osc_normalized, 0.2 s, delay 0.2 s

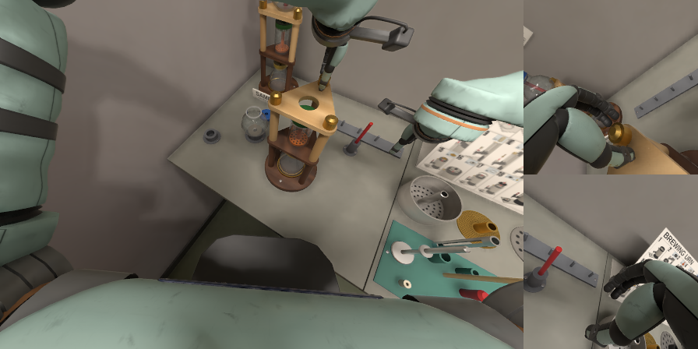R 411 -312 971, 0 0 -100, 65 -76 0, 45, tips 12 11 104, 20 68 105, 6 68 105. L 492 -104 1080, -1 0 -100, -97 25 1, 38, tips 13 -14 105, 20 -64 105, 6 -64 105. Base. Head 4 55. Camera 140 3 1323, 43 4 -90, 7 -100 -1

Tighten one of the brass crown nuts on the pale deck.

[-0.001, -0.002, 0.000, 0.000, 0.000, 0.000, -0.12, 0.000, 0.000, 0.000, 0.000, 0.000, 0.000, 0.000, 0.000, 0.000, 0.000, 0.000, 0.000, 0.000, 0.000, 0.000, 0.40, 0.000, -0.007, 0.000, 0.000, 0.020, 0.000, 0.000, 0.014, 0.000, 0.000, 0.000, 0.000, 0.000, 0.000]
